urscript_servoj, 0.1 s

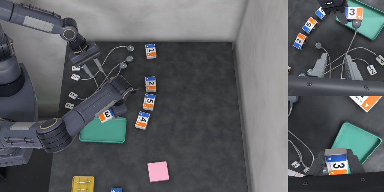R joints 13 51 42 79 140 -81 20, 507 -110 88, -19 11 -98, 29 -94 -16, 44. L joints -74 32 -64 108 34 42 96, 461 31 182, 33 -31 -89, -93 -28 -25, 37. Torso joints 448. Camera 529 -966 1662, 6 50 -86, 99 -14 -1
servoj([0.2204, 0.8833, 0.7342, 1.3740, 2.4353, -1.4080, 0.3537]) # right
rq_move(152) # right
servoj([-1.2877, 0.5621, -1.1150, 1.8778, 0.5932, 0.7276, 1.6838]) # left
rq_move(170) # left
set_torso([0.448])

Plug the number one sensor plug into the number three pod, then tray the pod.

servoj([0.1978, 0.9071, 0.6745, 1.3681, 2.3731, -1.4587, 0.3496]) # right
rq_move(174) # right
servoj([-1.2944, 0.5285, -1.1606, 1.8808, 0.5533, 0.7321, 1.6745]) # left
